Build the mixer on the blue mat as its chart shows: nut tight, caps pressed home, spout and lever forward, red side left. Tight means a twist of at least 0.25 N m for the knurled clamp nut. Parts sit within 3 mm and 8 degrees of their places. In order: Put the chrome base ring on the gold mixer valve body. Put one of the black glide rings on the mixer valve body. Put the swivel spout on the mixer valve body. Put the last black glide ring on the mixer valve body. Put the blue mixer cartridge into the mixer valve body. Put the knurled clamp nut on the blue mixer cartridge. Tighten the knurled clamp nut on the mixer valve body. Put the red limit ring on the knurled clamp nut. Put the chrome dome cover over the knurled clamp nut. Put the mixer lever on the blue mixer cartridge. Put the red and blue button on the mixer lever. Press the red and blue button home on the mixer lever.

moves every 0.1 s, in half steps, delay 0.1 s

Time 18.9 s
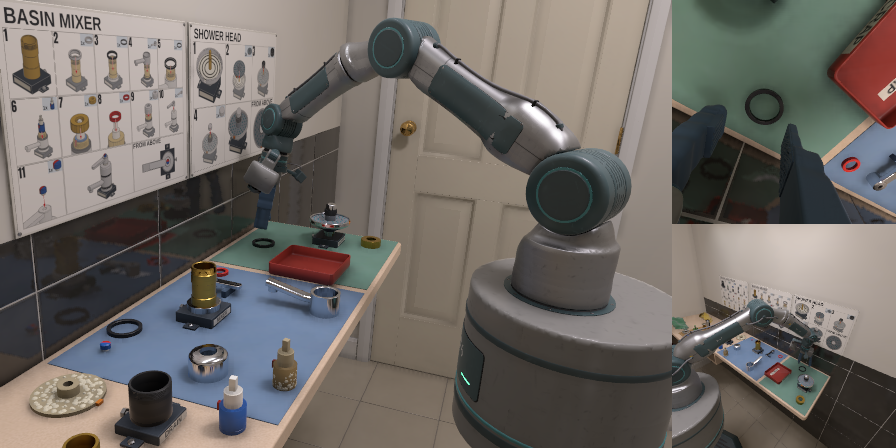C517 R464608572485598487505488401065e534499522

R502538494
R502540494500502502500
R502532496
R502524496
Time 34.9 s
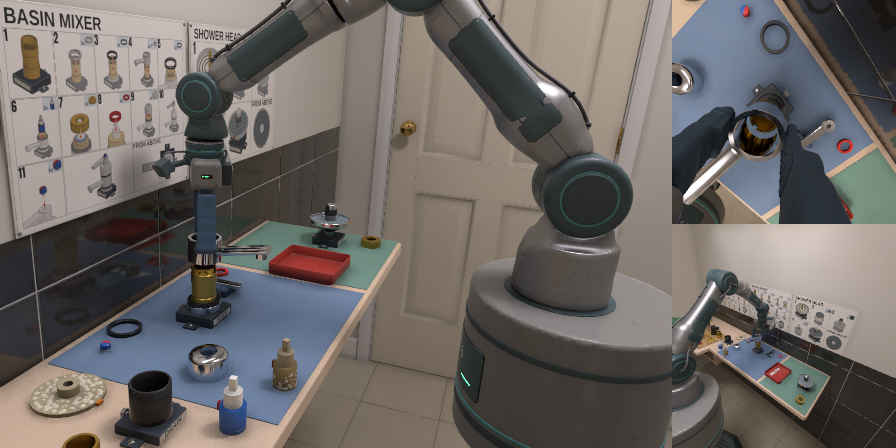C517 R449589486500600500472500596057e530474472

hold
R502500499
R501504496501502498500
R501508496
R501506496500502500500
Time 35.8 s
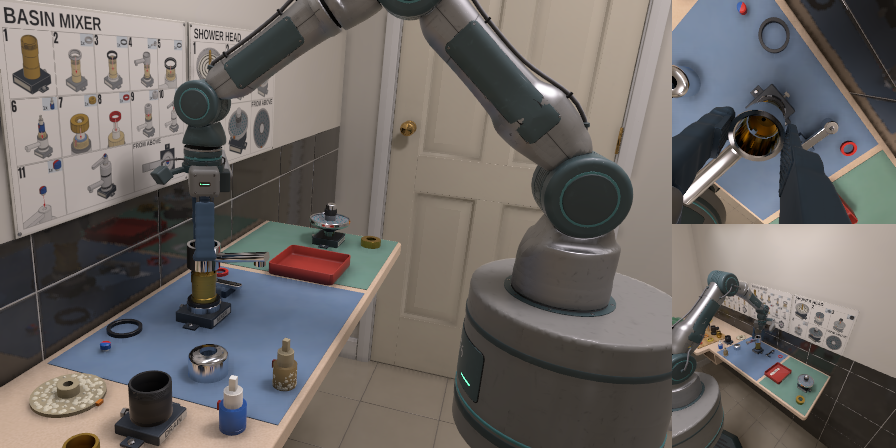C517 R449592485500600500474500597057e529475472

hold
R502498499
hold
hold
hold
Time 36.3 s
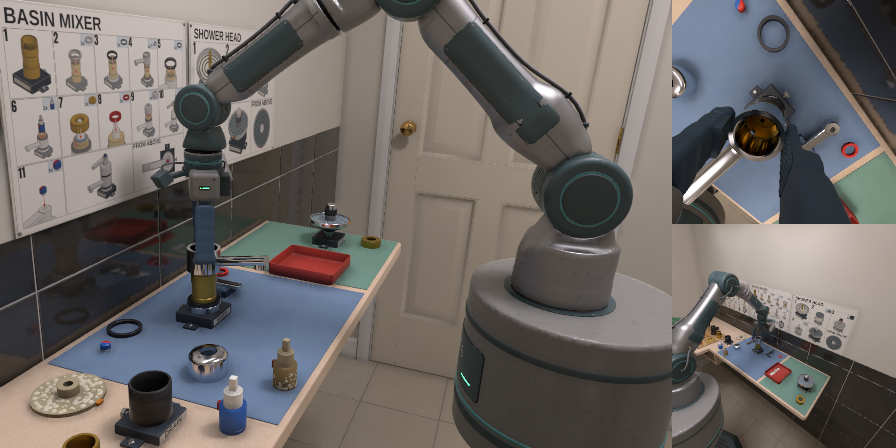C517 R449593485500600500474500597057e528476472

R502520499
R502546499
R502558499
R500550500
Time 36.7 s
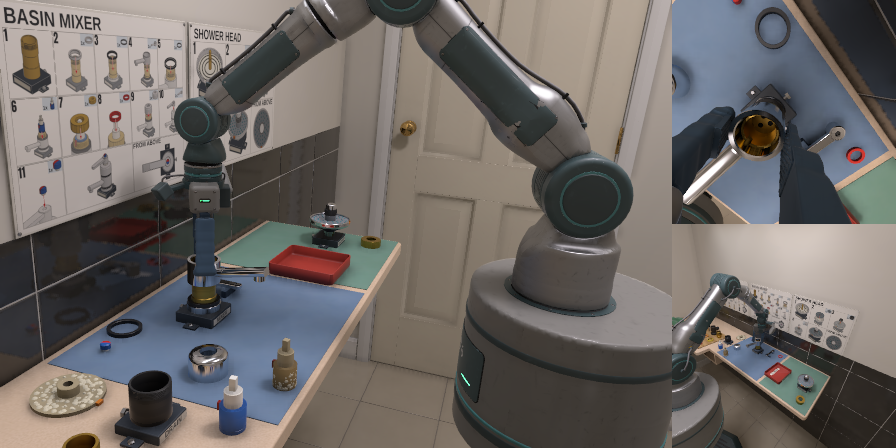C517 R449602485501600500474500597057e525479473

R502534499
R502516499
hold
hold
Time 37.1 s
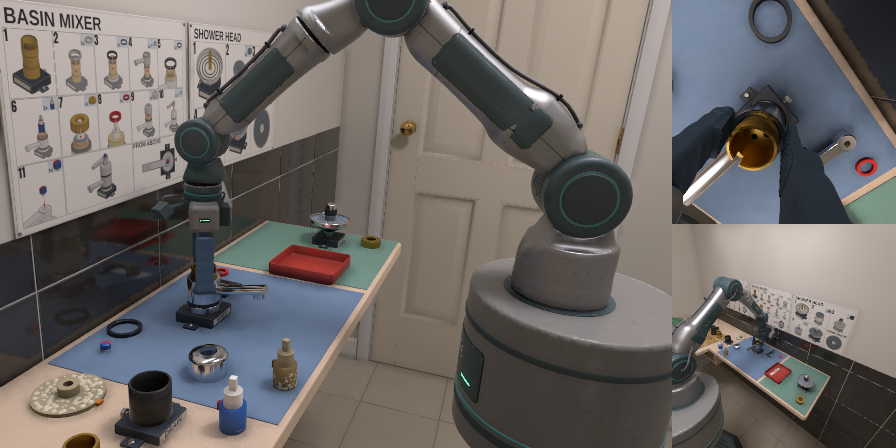C517 R449607485500600500474500597057e523482473

R502500501500500500510
hold
hold
hold
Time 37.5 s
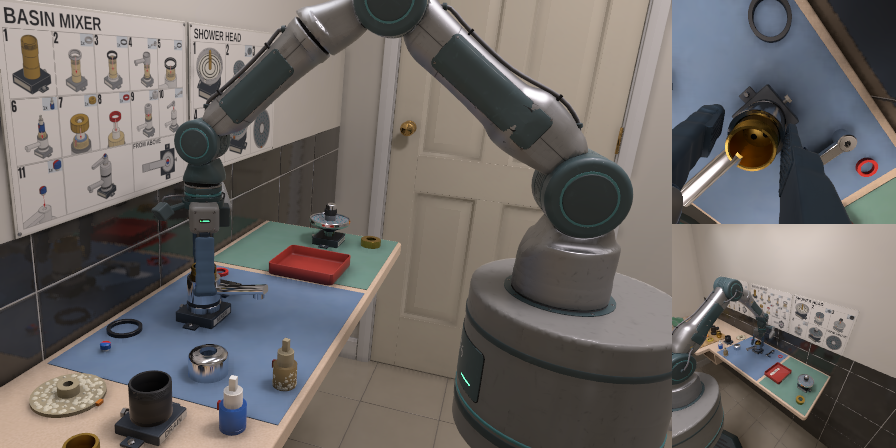C517 R449607485500600500474500597067e522482473

R502496499
R501492502
R501484504
R501464504
R500442500500498500500
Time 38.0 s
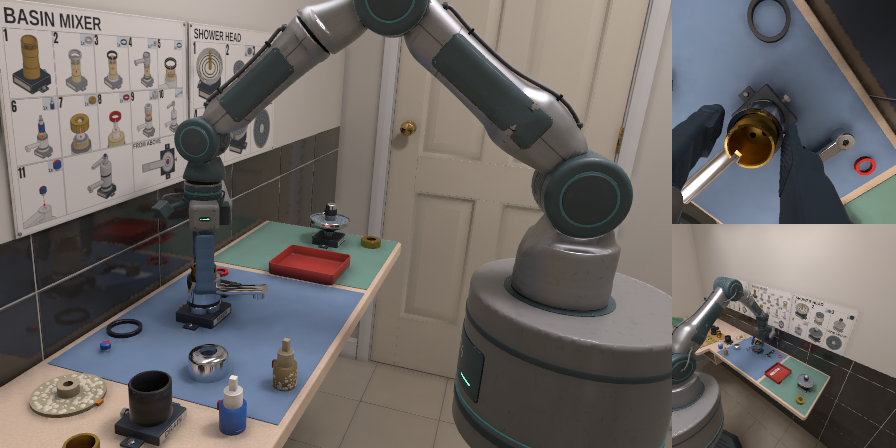C517 R449605486500600500474500597067e524481473

R504422493500490500500
R506414485502478499500
R508426473505454497500
R507448462505432498500
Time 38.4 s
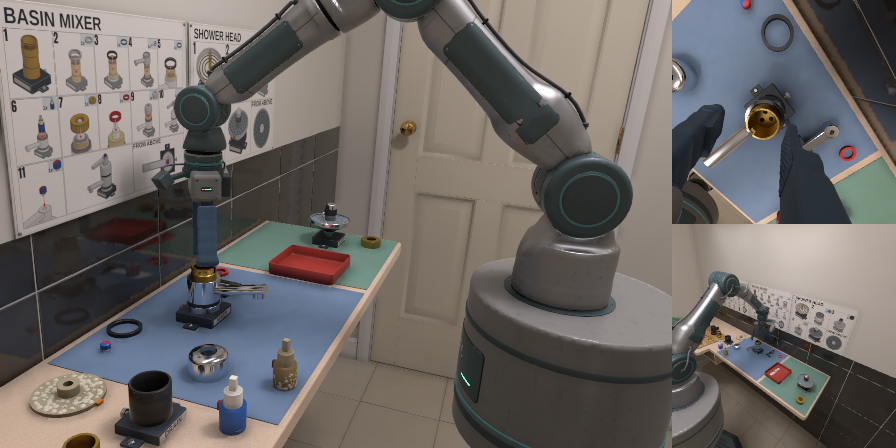C517 R449591485500600501466500594067e529475472

R505468458505420498500
R503480456506416499500
R498490458506414500500
R492494461507412502500
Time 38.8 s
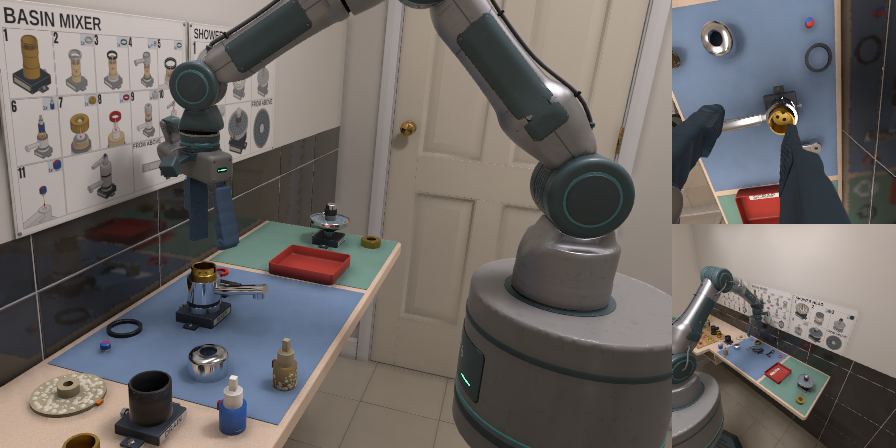C517 R450583475500600505417497555067e533471465

R481500462506412503500
R476504464506414504500
R469510465505416503500
R465512469504416504500
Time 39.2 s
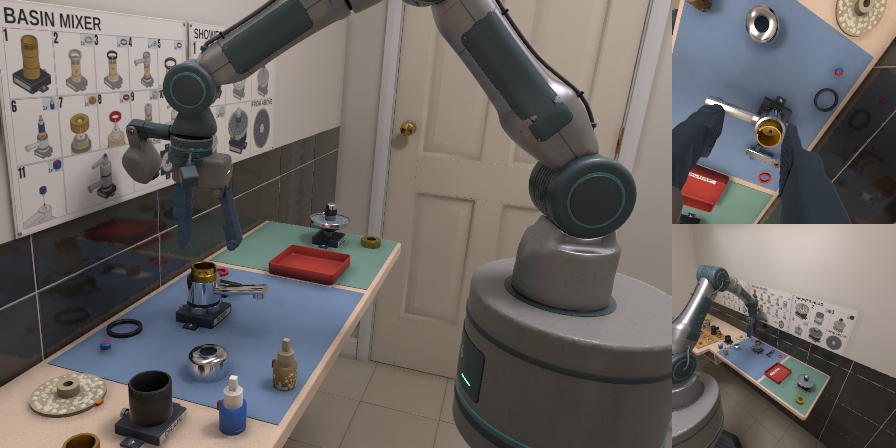C517 R445584468493599508400494493067e531472461

R457518471503418506500
R454522472502420507500
R450524475501422507500
R446528477500422507500
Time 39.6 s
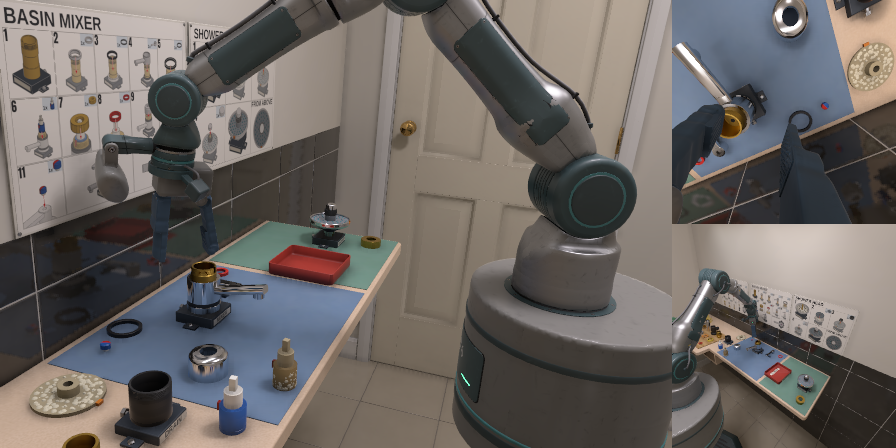C517 R436589461487599504422492437067e526477460

R444536479499424507500
R444542482500430506500
R449550484499438506500
R458556487498448505500
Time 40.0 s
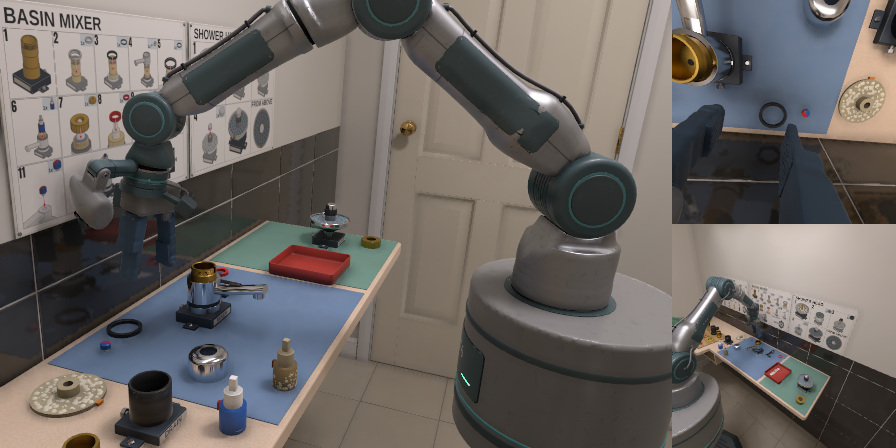C517 R423597457483598495466490407067e517489460

R474552492497466503500
R487540497499484502500
R496520499
hold
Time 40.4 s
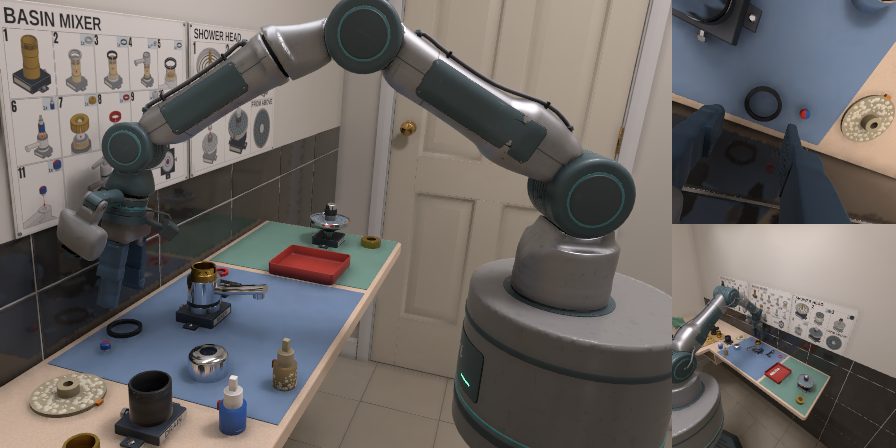C517 R418608455483598490487488402067e512496461

hold
hold
R504512499
R504528499
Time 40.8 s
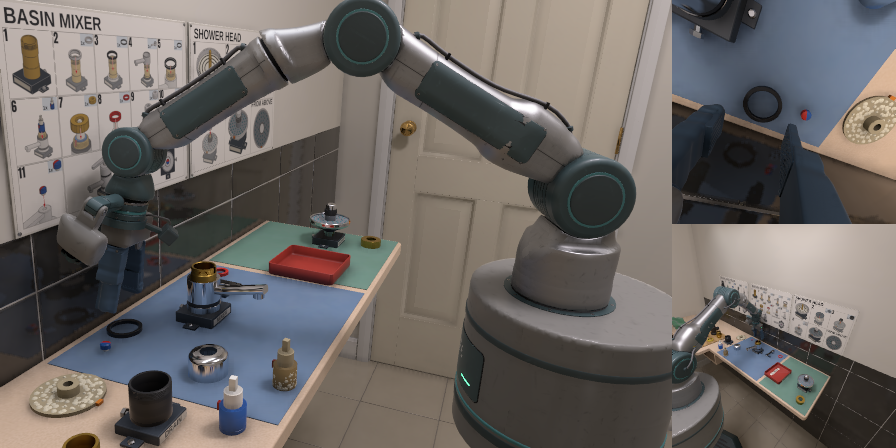C517 R418608455483598490487488402067e512496461

R504540499
R504542499
R506534499
R504524499
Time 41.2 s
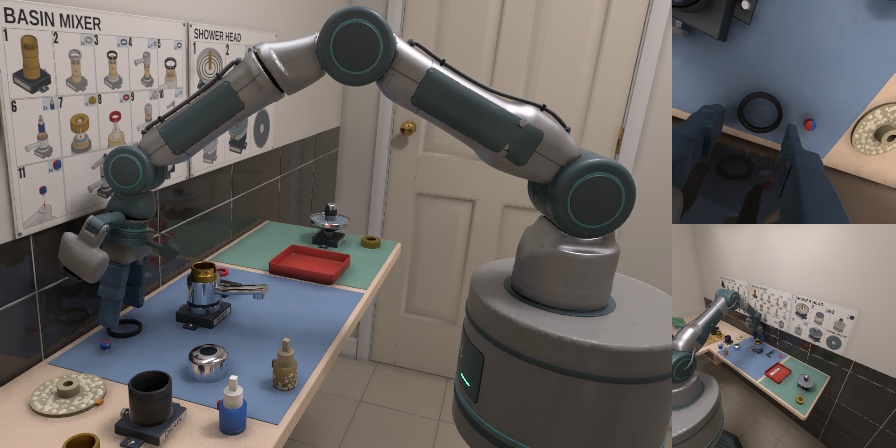C517 R418616455483598490487488402067e509500461

R502512500
R500508502500500500495
R500506502
R503506504500500500492
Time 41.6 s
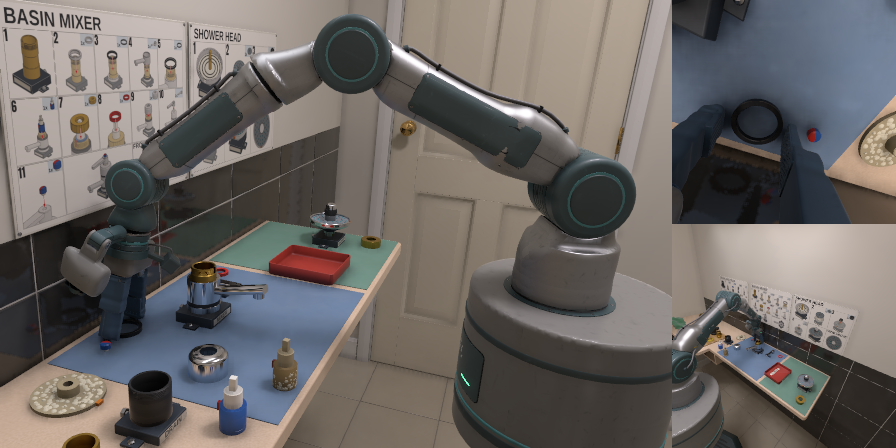C517 R418620455483598490487488402065e508503461

R503508504
R503508504498498500495
R503508506
R502508502496500501495
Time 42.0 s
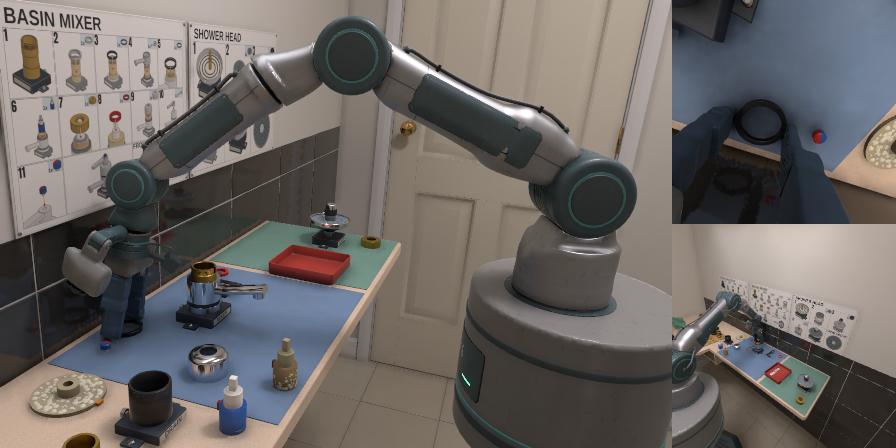C517 R419620457483598492487489401056e508503461

hold
R504506499496500501495
hold
hold
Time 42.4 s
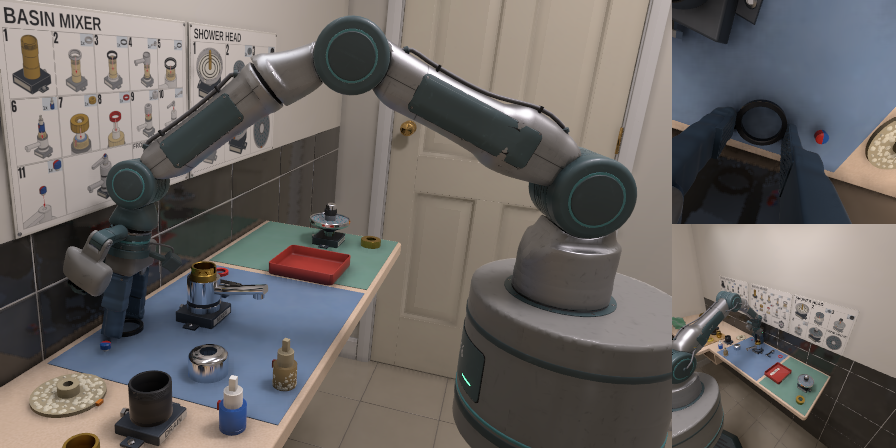C517 R419620457483598492487489401055e508503461

R504496497
R504484499
R509462502
R516440507
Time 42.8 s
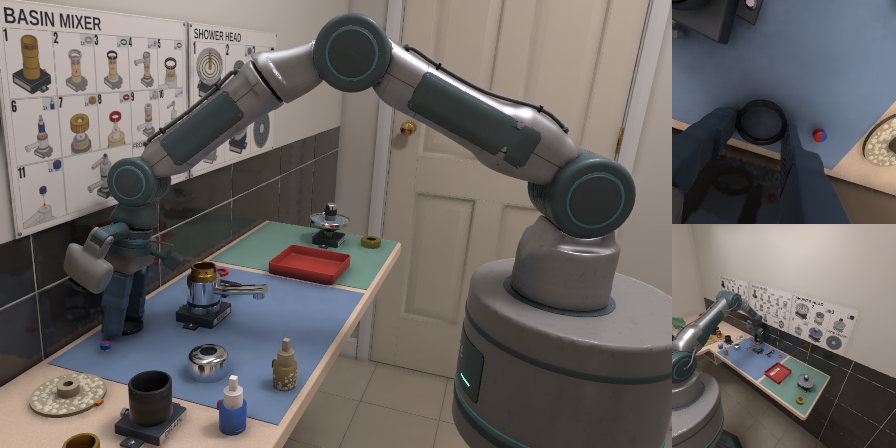C517 R419617457483598490487488402055e510500462

R531418514
R547406523
R563402530502500500500
R572410537
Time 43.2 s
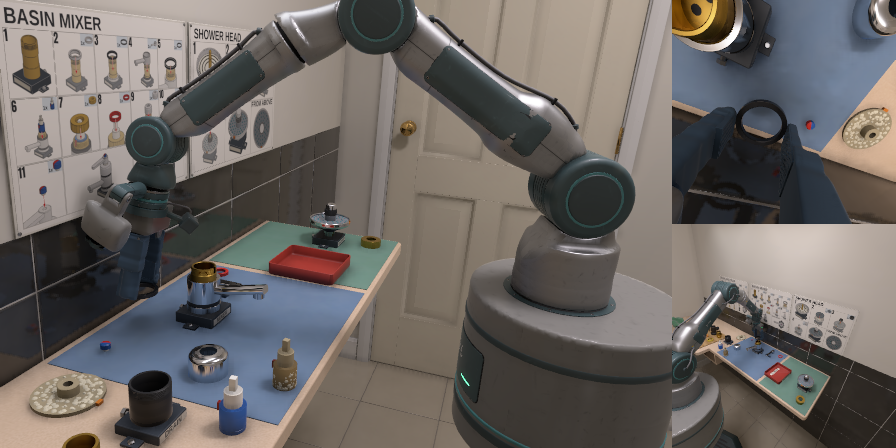C517 R426601461482598490487488402055e517489463

R579422539
R579440540
R570472533502500498500
R554502526
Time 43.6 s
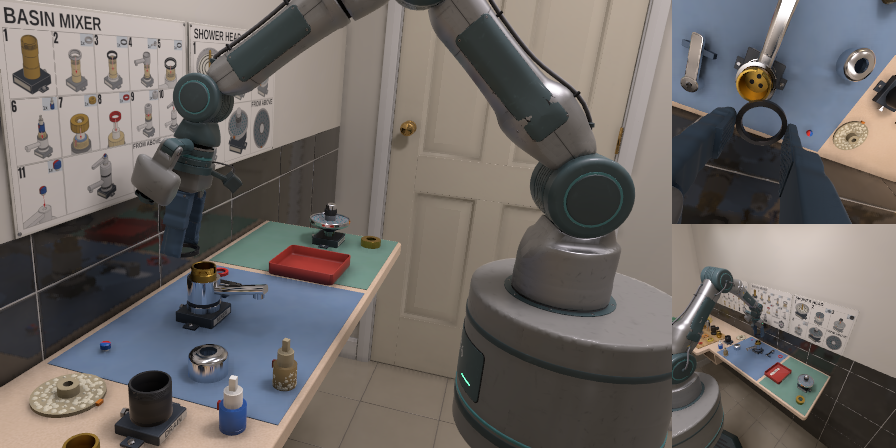C517 R444587469482598491487488402055e534470467

R532526516
R516534507502498498500
R507524503
hold
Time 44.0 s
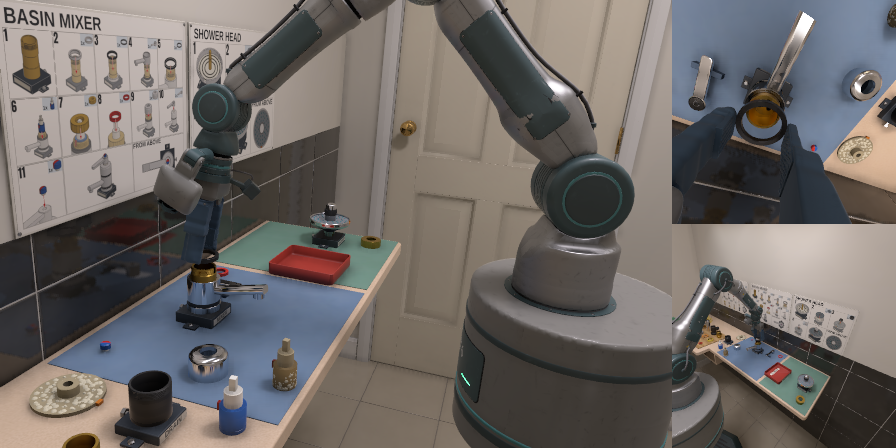C517 R448593472483598492488489401055e533470468

hold
hold
R502498500
R502502500
R504506499
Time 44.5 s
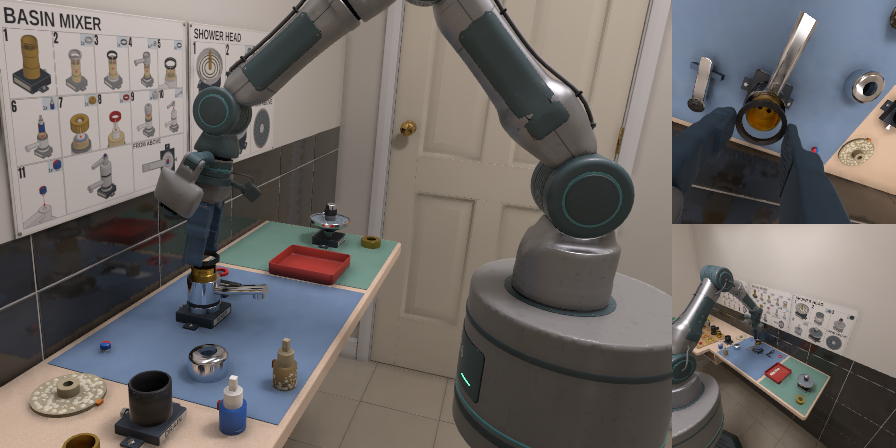C517 R448593472483598492488490401055e534470468

R504508499
R502508502
R502508502
R502508500
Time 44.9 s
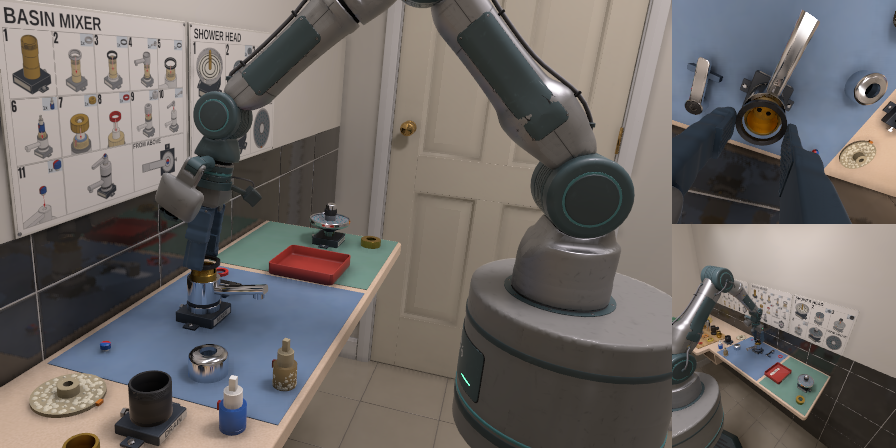C517 R448595472483598492488490401055e533471469

R502508500
R502508500
R502510500
R502510500
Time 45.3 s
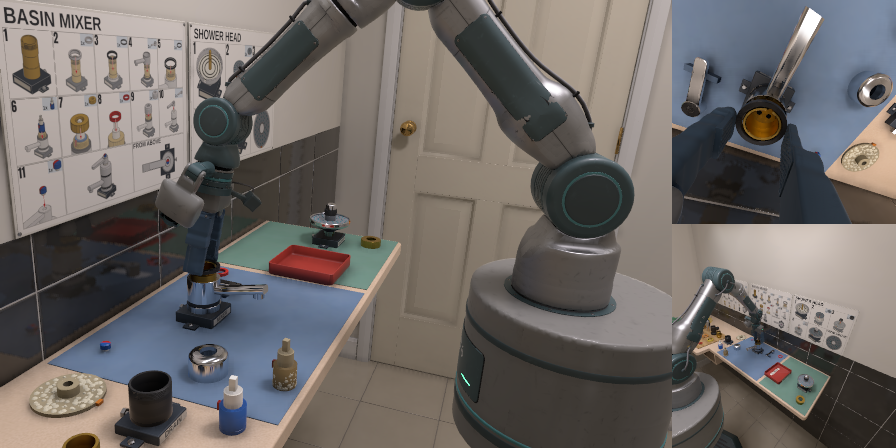C517 R448597472483598492488490401055e531472469

R502508500
R502508500
R502508500
R502508500
